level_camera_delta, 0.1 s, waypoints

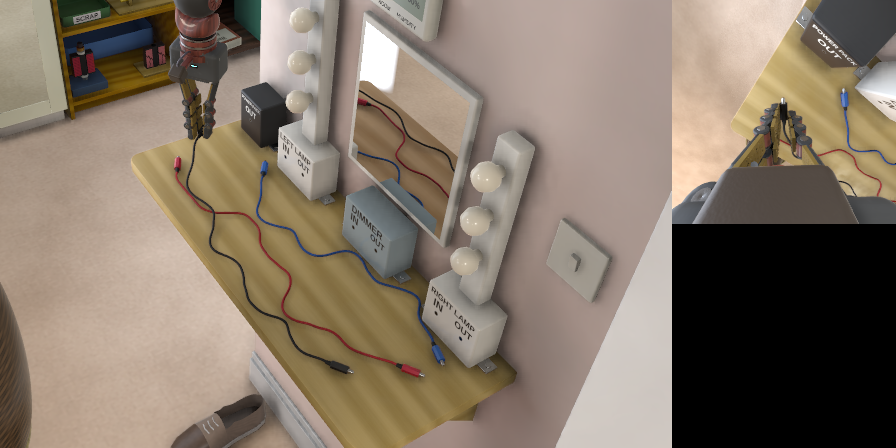R -177 994 1308, 0 100 0, 96 0 -29, 11. Base. Camera 1990, 5 68 73, 100 -8 0

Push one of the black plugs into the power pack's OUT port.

R525515530500534499489 B501500500
